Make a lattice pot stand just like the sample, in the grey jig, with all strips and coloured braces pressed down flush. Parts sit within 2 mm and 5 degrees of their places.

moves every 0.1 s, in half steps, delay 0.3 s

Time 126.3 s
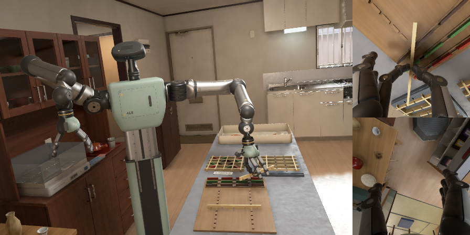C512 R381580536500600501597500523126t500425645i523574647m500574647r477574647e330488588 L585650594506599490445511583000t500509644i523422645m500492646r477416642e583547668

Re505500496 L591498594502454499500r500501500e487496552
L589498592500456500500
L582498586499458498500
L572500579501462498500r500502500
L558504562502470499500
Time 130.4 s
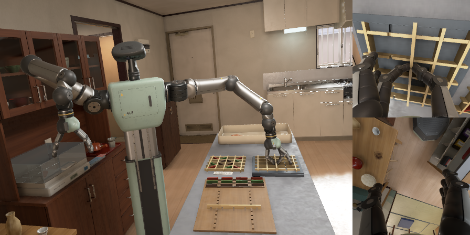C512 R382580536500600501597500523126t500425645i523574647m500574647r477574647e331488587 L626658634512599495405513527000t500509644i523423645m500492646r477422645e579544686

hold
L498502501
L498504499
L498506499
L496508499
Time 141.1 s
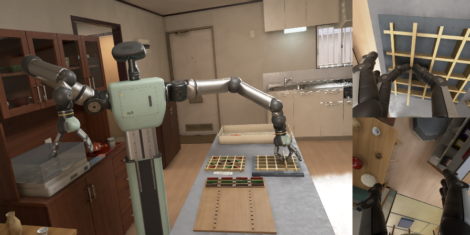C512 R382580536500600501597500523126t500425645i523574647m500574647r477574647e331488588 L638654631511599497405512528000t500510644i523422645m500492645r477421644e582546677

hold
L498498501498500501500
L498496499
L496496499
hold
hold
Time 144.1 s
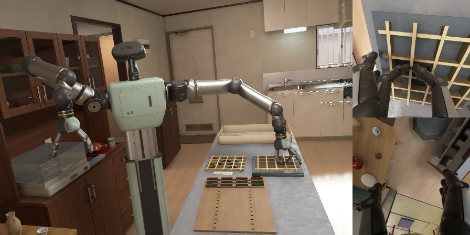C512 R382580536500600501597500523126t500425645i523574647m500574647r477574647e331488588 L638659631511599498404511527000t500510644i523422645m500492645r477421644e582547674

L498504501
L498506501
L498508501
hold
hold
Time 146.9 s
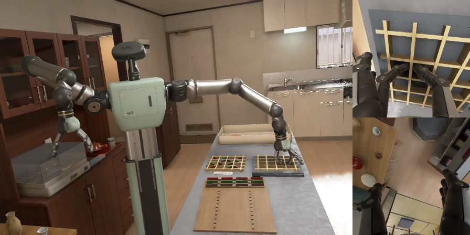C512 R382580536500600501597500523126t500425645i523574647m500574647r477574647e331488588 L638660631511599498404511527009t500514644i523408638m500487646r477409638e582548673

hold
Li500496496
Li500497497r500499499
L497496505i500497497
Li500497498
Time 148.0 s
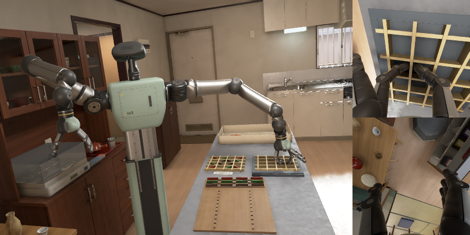C512 R382580536500600501597500523126t500425645i523574647m500574647r477574647e331488588 L638660632511599498404511527011t500515645i523398630m500487647r477398629e582548674

L484452488500510500500
L469456474500524500500
L447474456500540500500
L434490441500552500500
L426496437500558500500
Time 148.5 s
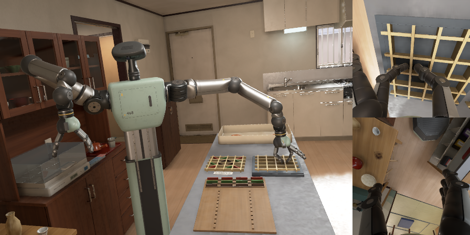C512 R382580536500600501597500523126t500425645i523574647m500574647r477574647e331488588 L636653630511599497406511532011t500515645i523397629m500487647r477398629e581545678

L423498433499562502500
L423498433499562502500
L424500435499560502500
L424500435499560502500
L426498435500558500500
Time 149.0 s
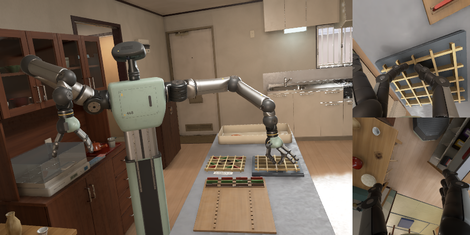C512 R382580536500600501597500523126t500425645i523574647m500574647r477574647e331488588 L617650613508599492435512575011t500515645i523397629m500487647r477398629e582545677

L423498433500560500500
L428498436499556502500
L435500443499552502500
L444502452501544502500
L457508463500534500500
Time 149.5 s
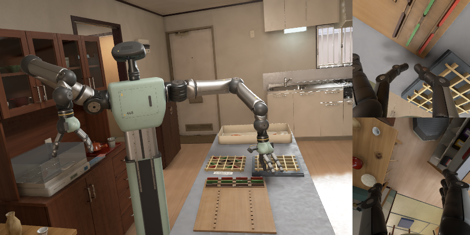C512 R382580536500600501597500523126t500425645i523574647m500574647r477574647e331488588 L597651594502599488486512598011t500515645i523397629m500487647r477398629e583548667

L469512474500524500500
L482516489500512500500e500504479
L491514497498506501500e500500487
L496506499
hold
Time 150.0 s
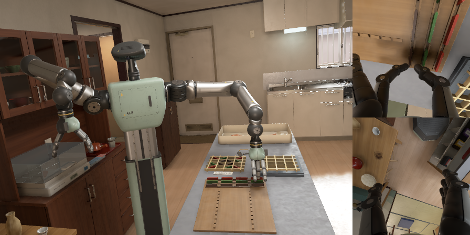C512 R381580536500600501597500523126t500425645i523574647m500574647r477574647e330488588 L585653583498599489519512597011t500515645i523397629m500487647r477398629e583551659

hold
hold
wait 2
L500518500
L502534499
L500528500
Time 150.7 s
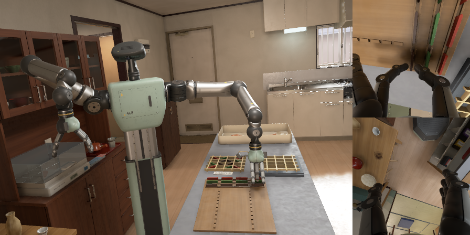C512 R381580536500600501597500523126t500425645i523574647m500574647r477574647e330488588 L584655583497599488521512597011t500515645i523397629m500487647r477398629e583551658

L500516500t500498500m500502500
L499508502t500495500m500505500
hold
L499500502t500495500m500505500
Lt500495500m500505500
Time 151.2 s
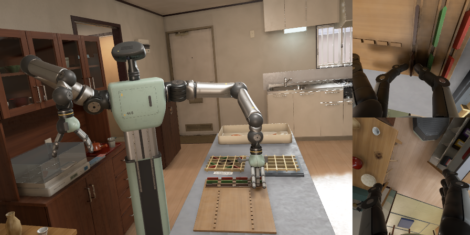C512 R382580536500600501597500523126t500425645i523574647m500574647r477574647e330488588 L585661582497599488521512597010t500515645i523397629m500487647r477398629e583553656

Lt500493497i500502502m500511495r500502502
Lt500486493i500506505m500523488r500505504
L498496501t500480488m500531480r500506505
L498484501t500481489i500506505r500506505
L499470504500502500500t500480489i500506505m500531481r500506505
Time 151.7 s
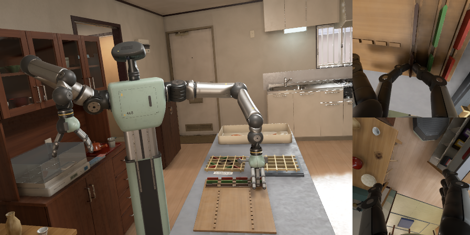C512 R381580536500600501597500523126t500425645i523574647m500574647r477574647e330488588 L585662583497599488521512597001t500510645i523398630m500491647r477398630e583553656

L507456517500508500500t500481490i500506505r500507505
L519448534500514500500i500507505r500507505
L541462565502528499500i500506504r500507504
L558480593502540499500i500503502r500507504
L566492607500546500500i500504502r500507504
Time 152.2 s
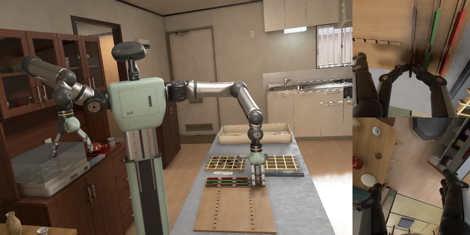C512 R381580536500600501597500523126t500425645i523574647m500574647r477574647e330488588 L586655585497599488525513596000t500509644i523407637m500492646r477408637e583550661

L567496609500546500500i500504502r500507504
L568498609500546500500r500507504
L565498606500546500500i500504502
L562498600500544500500i500505502r500503501
L554496590500540500500
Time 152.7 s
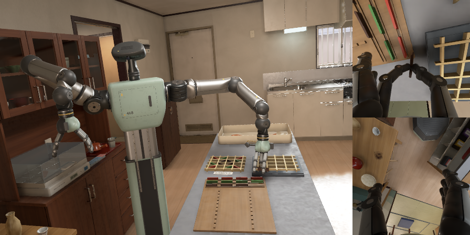C512 R382580536500600501597500523126t500425645i523574647m500574647r477574647e331488588 L603651611493599490559512580000t500509644i523414642m500492646r477417643e581544679

L543500575500534500500i500504502r500501500e498500513
L534504559499526498500i500503501e496502507
L521510535499516498500e500506500
L508512520502508499500e502506493
L502508508
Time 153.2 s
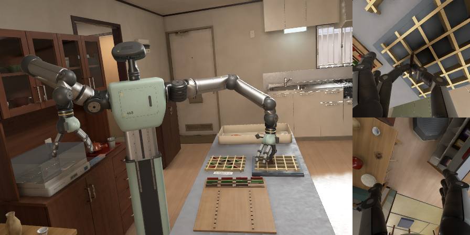C512 R382580536500600501597500523126t500425645i523574647m500574647r477574647e331488588 L618651635490599493584512553000t500509644i523420644m500492646r477422645e579542685

hold
hold
hold
hold
hold
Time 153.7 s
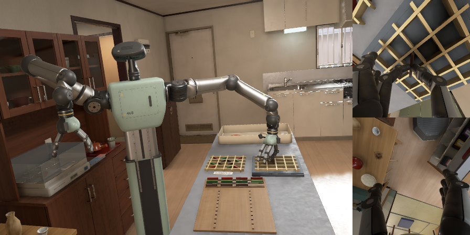C512 R382580536500600501597500523126t500425645i523574647m500574647r477574647e331488588 L621654638490599494587512548000t500509644i523422645m500492646r477422645e579543685

hold
L498498501502500501500
L499502498511500507500
L501504498513500509500
L499508498
L498508499502500501500
L498502501
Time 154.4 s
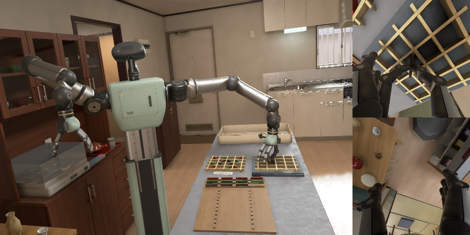C512 R381580536500600501597500523126t500425645i523574647m500574647r477574647e331488588 L621654638486599499587512549000t500509644i523422645m500492646r477422645e581545679

L499500498499500498500
L498502501493500496500
L497506503490500495500
L497508505490500495500
L497508505493500496500
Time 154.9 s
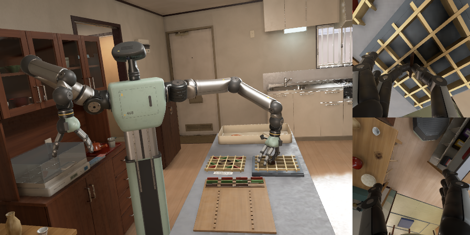C512 R381580536500600501597500523126t500425645i523574647m500574647r477574647e331488588 L621656638486599500586512549000t500509644i523422645m500492646r477422645e581545678

L497508503495500497500
L496508501
L497508503
L499508502
L499504502
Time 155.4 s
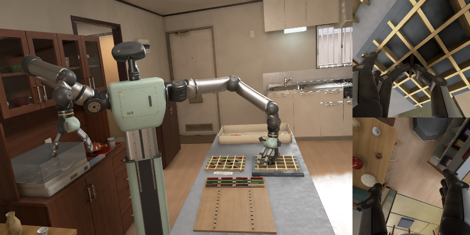C512 R382580536500600501597500523126t500425645i523574647m500574647r477574647e331488588 L621659638489599493587513548000t500509644i523422645m500492646r477422645e580544682

hold
hold
hold
Lt500490496m500517492
L498498501t500501500m500501500
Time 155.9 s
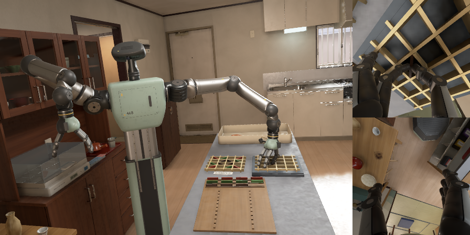C512 R381580536500600501597500523126t500425645i523574647m500574647r477574647e331488588 L621660638489599493587513548000t500509644i523422645m500492647r477422645e581545681

Lm500499500
hold
Lt500500499m500500499
Lt500501500i500498499m500499500r500498499
Lt500504500m500496500
Lt500505500
Lt500504500
Lt500502500m500499500
L499496502
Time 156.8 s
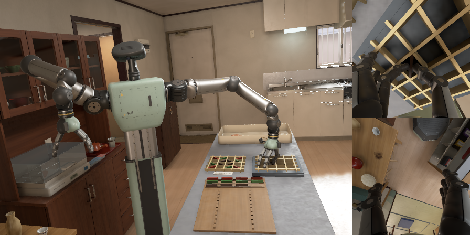C512 R382580536500600501597500523126t500425645i523574647m500574647r477574647e331488588 L621661638489599493587513548008t500513644i523421644m500487647r477420644e581545681

L499486502t500501500
L498472501
L488460493500496500500i500490495r500490495
L473450479500490500500i500484491r500486492
L449462457500478500500t500501501r500486492
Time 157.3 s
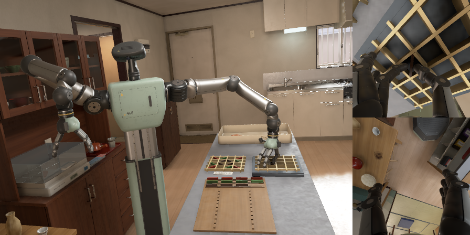C512 R382580536500600501597500523126t500425645i523574647m500574647r477574647e331488588 L621658638489599493587512548011t500515644i523420644m500486647r477420644e580544682

L426482435500468500500i500488492r500487491
L414494422500462500500i500491493r500490492
L408498417500460500500i500493494
L407498415500460500500
L408498417500460500500r500496496
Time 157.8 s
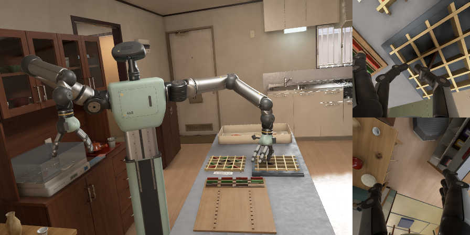C512 R381580536500600501597500523126t500425645i523574647m500574647r477574647e331488587 L606650625491599491574512567012t500516645i523402633m500486647r477401633e579542686

L406498418499460502500r500496496
L409498419499460502500
L417498425500464500500
L423500433500468500500
L438504446500474500500
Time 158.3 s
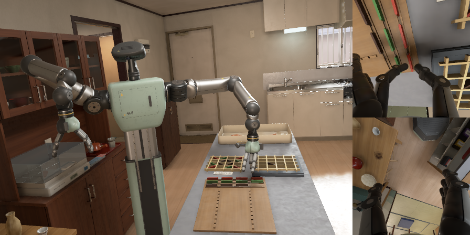C512 R381580536500600501597500523126t500425645i523574647m500574647r477574647e331488588 L581650601494599489543513589012t500516645i523398629m500486647r477401632e582545676

L452510458500480500500
L469514474498486501500
L484516488498492501500e501502477
L493512498
hold
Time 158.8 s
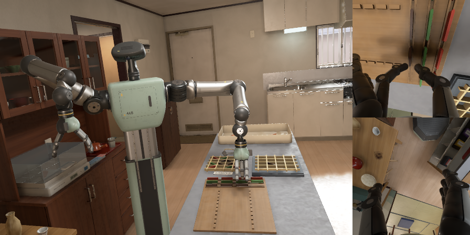C512 R381580536500600501597500523126t500425645i523574647m500574647r477574647e331488588 L566653587497599488522512597012t500516645i523398629m500486647r477401632e583550662

L499500502
hold
hold
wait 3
L499518502502500499500
L501538502
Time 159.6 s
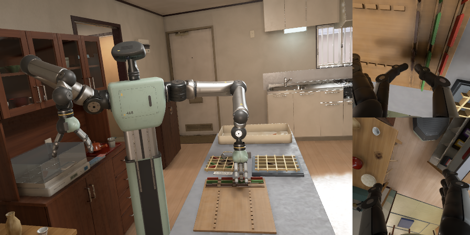C512 R381580536500600501597500523126t500425645i523574647m500574647r477574647e330488588 L565654587497599488521513597012t500516645i523398629m500486647r477401632e583550660

L501532502
L499518502t500498500m500503500r500497497
Lt500495500m500506500
L499502502t500495500
Lt500495500m500506500
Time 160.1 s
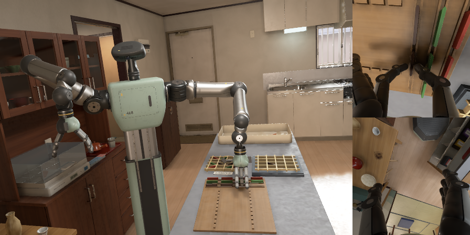C512 R381580535500600501597500523126t500425645i523574647m500574647r477574647e330488588 L566661587497599489521512597012t500516645i523398629m500486647r477401632e583552658

Lt500494500m500506500r500496496
Lt500496498m500508497
Lt500489494i500503503m500519489r500499499
L499498502t500482490i500506505m500529481r500502501
L499486502t500480489i500506505m500530481r500504504
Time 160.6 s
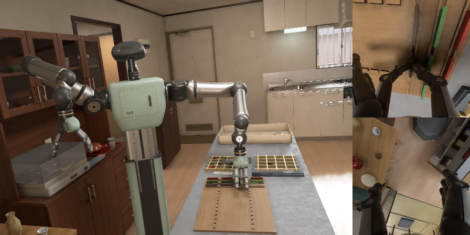C512 R381580536500600501597500523126t500425645i523574647m500574647r477574647e330488588 L566661587497599488521512597002t500511646i523398629m500491648r477402633e583552658

L501470504i500506505r500505504
L514454512500496500500i500506505r500504503
L531448526500490500500i500507505
L563464548500480500500i500507505r500503502
L587482566500472500500i500507504
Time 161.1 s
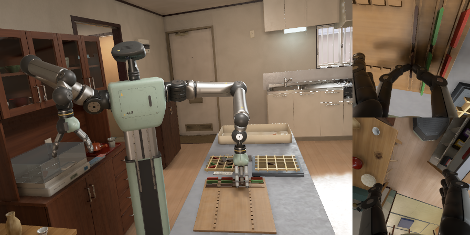C512 R381580536500600501597500523126t500425645i523574647m500574647r477574647e330488588 L567656588497599488520512597000t500510644i523405635m500493646r477408638e583550661

L598494577500468500500i500507504
L603498577500468500500r500501501
L607498578500466500500i500505503r500502501
Re503502497 L604498575500468500500e489494541
L603498577500468500500i500504502r500501500
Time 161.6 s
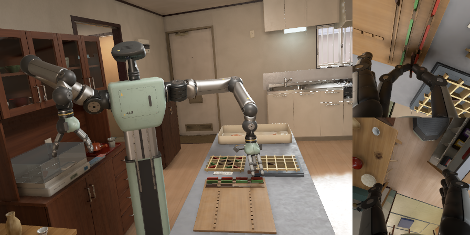C512 R381580536500600501597500523126t500425645i523574647m500574647r477574647e330488588 L591651605500599488494512599000t500510644i523415642m500493646r477411640e581544678

L600498576499468498500
L596498575501470498500
L585498566500472500500
L568500552500478500500i500501500r500494496
L555504542499482498500
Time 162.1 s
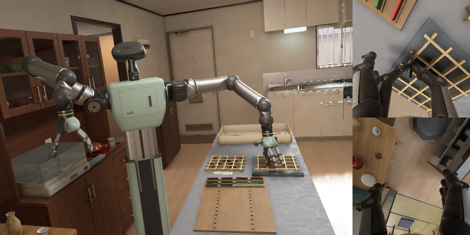C512 R382580536500600501597500523126t500425645i523574647m500574647r477574647e330488587 L620651625503599489465512593000t500510644i523420645m500493646r477417644e579542686

L535508525499488498500
L515512514i500501500r500495497
L504508505501498498500
hold
hold
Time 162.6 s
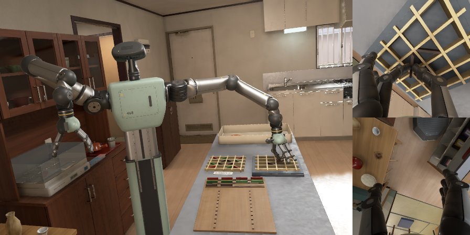C512 R382580536500600501597500523126t500425645i523574647m500574647r477574647e330488587 L633654635504599489452512587000t500510644i523421645m500493646r477416643e580543684

hold
hold
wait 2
L499498502497500505500
L501500504494500514500
L501504504494500516500
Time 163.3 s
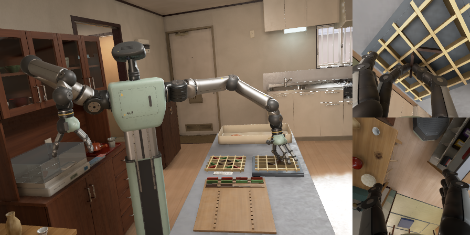C512 R382580536500600501597500523126t500425645i523574647m500574647r477574647e330488587 L633654635505599489452512587000t500510644i523422645m500493646r477412641e580543684

L498508501
L498508501499500502500
L501502502
L501500504
L497502503504500493500
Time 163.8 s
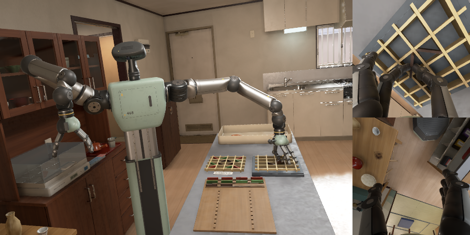C512 R382580536500600501597500523126t500425645i523574647m500574647r477574647e331488587 L633656635496599486451510586000t500510644i523422645m500493646r477412641e581545680

L496506501507500489500
L496508499505500490500
L496508499
L496508501501500496500
L496510501
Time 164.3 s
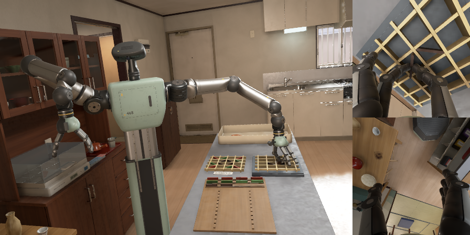C512 R381580536500600501597500523126t500425645i523574647m500574647r477574647e330488587 L634658635502599489451510587000t500510644i523422645m500493646r477412641e581545680

L496508501
L498506501
L498504501
hold
L498500501502500499500
